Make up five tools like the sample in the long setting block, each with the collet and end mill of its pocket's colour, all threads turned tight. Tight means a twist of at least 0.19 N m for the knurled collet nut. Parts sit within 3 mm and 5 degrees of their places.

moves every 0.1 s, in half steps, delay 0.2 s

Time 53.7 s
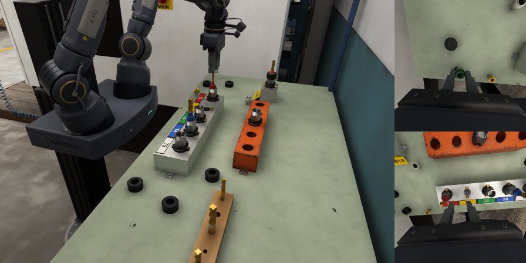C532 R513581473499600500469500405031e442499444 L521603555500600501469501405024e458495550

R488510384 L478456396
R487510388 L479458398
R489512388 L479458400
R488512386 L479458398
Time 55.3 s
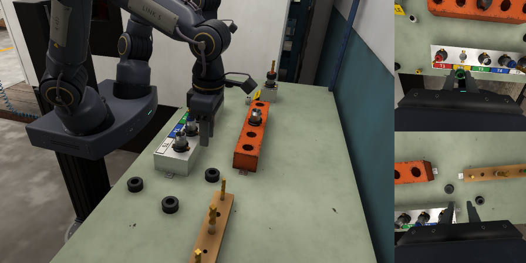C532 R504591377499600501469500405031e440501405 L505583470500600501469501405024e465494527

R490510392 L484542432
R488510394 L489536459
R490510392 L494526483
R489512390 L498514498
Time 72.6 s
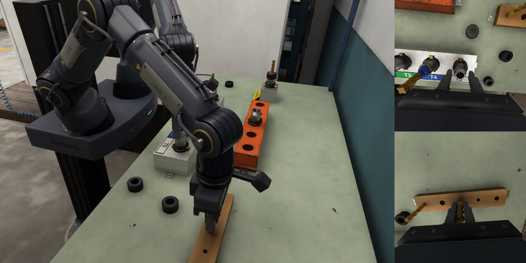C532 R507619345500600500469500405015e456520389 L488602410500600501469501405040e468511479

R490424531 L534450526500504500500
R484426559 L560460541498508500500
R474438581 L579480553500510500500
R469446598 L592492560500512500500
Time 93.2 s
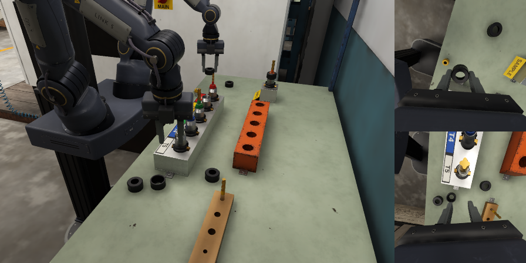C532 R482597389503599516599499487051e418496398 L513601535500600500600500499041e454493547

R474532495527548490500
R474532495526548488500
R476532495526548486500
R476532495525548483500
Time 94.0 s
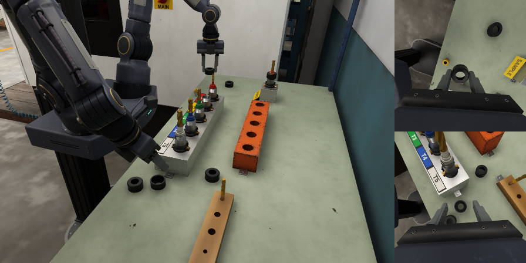C532 R472612386542583537567499426061e412499391 L513601535500600500600500499041e454493547

R481534488514544477500
R485534489509532484500
R492528493502516491500
R498518500
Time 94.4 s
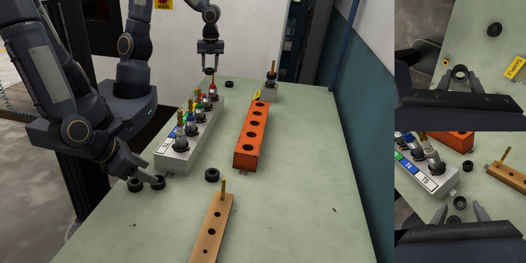C532 R468619383563572528541500409061e410503383 L513601535500600500600500499041e454493547

hold
R498498500500500500500
hold
R498498500
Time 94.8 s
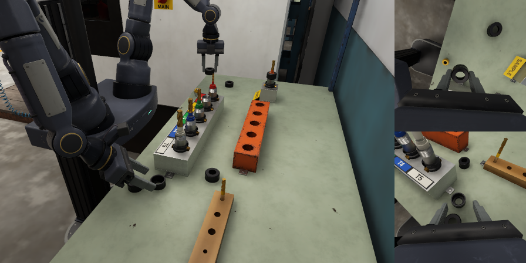C532 R468622383565571527539499408061e411505380 L513601535500600500600500499041e454493547

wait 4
R506508509
R514518518
R520522516
R519520510
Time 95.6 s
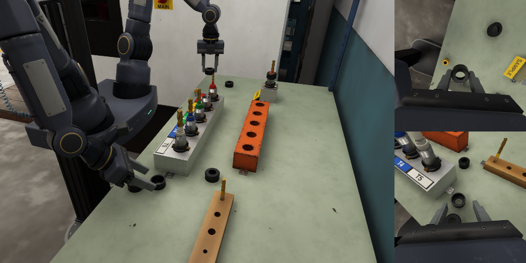C532 R469623384565571527539499408061e413507379 L513601535500600500600500499041e454493547

R514516507
R509512506
hold
R500502502
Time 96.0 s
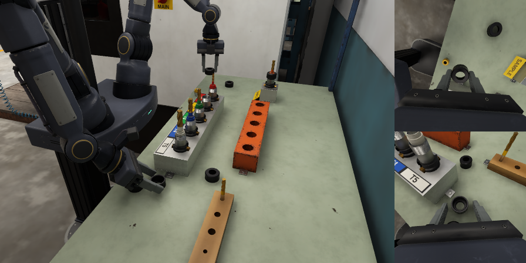C532 R473627386565571527539499408061e416510375 L513601535500600500600500499041e454493547

hold
R498498502500500500460
R498498500500500500460
R498498500500500500460
hold
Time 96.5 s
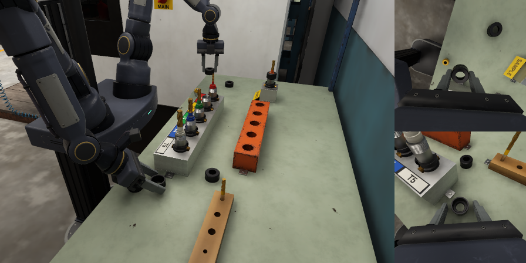C532 R474628387565571527540499408061e416510375 L513601535500600500600500499041e454493547

hold
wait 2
R498498500500500500460
R498498500500500500460
R500498502500500500490
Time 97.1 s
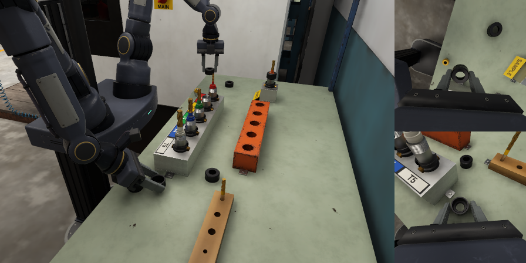C532 R474628387565571527539499408041e416510375 L513601535500600500600500499041e454493547

R500498502500500500490
R498498502500500500490
hold
hold
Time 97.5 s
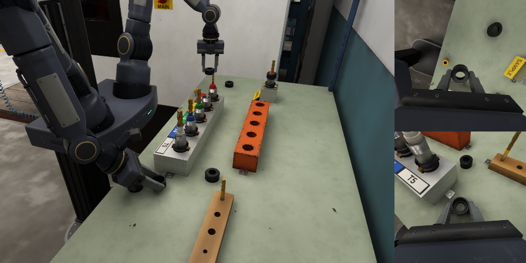C532 R474628387565571527539499408041e416510375 L513601535500600500600500499041e454493547

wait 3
R498484500498500502500
R498470498496500509500
R495462495490500522500
R496462489488500531500
R495472478485500534500
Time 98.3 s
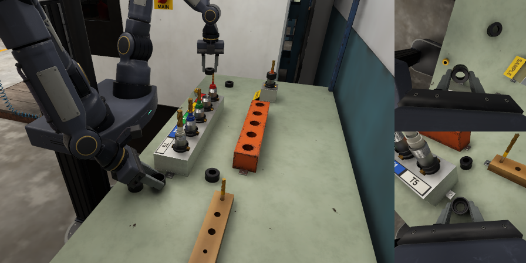C532 R473624387561575526539499408041e414504382 L513601535500600500600500499041e454493547

R494486473485500536500
R494494471483502536500
R492494471483502538500
R490494471483502538500e557490549
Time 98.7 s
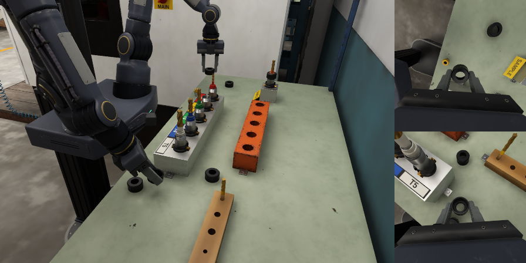C532 R473619382540590517540500408041e417498393 L513601535500600500600500499041e454493547

R490494469483500538500
R492494471483500538500
R492494471483500538500
R492492471482500539500
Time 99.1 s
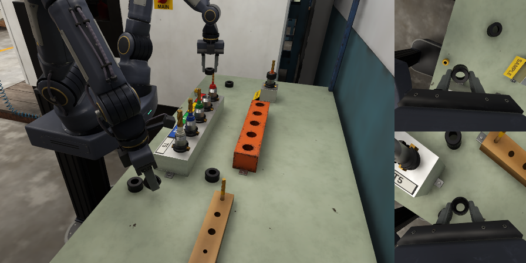C532 R471618375514599505540499408041e429497403 L513601535500600500600500499041e454493547

R492492471483502538500
R492496471483502538500
R492498471483500538500
R492504473483500536500
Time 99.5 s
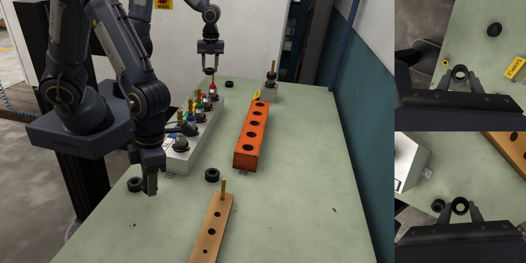C532 R470617369485599493539499408041e445501412 L513601535500600500600500499041e453493547

R492510473483500536500
R492516473483500538500
R492516473485500538500
R492520473485500536500
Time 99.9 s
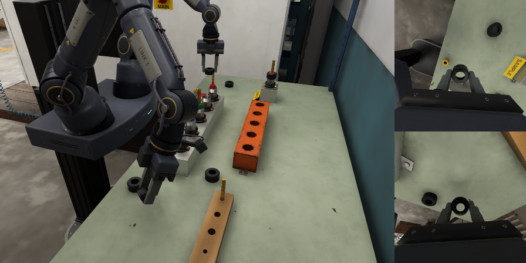C532 R469618363459589481539499408041e461512418 L513601535500600500600500499041e453493547

R492522473485500534500e567580519
R492524483489500525500
R494524493495500513500
R495514497
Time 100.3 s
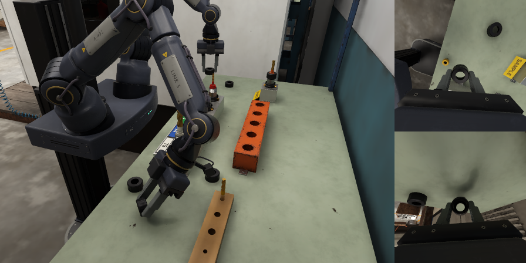C532 R467623357438573472539499408041e474527421 L513602535500600500600500499041e453493547

hold
R500498500500500500500
hold
hold
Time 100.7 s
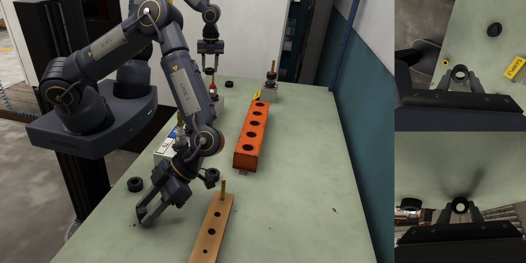C532 R467626357435571472539499408041e476529421 L513601535500600500600500499041e453493547

R498500500500500500520
hold
hold
hold
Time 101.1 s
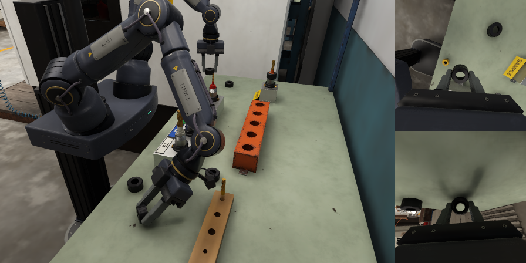C532 R467626357435570472539499408043e476529421 L513601535500600500600500499041e453493547

R498496500
R507488503
R516480507
R525472511
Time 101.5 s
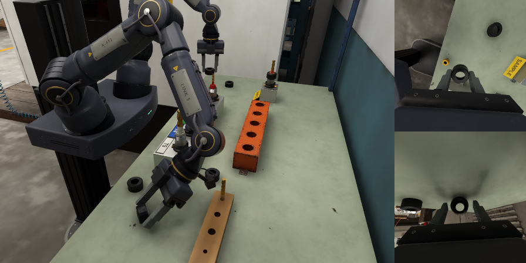C532 R467625357435570472539499408061e476529421 L513601535500600500600500499041e453493547

R527468513
R516478509
hold
hold
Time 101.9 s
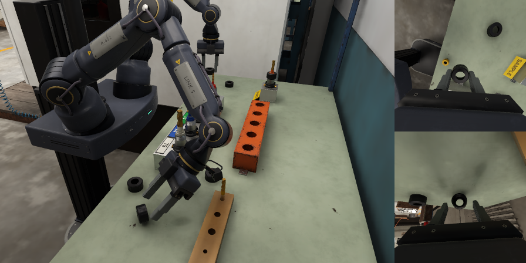C532 R473620359435570471539499408061e475527423 L513601535500600500600500499041e453493547

hold
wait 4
R496502499504500489500
R491502498508500478500
R487502497515500464500
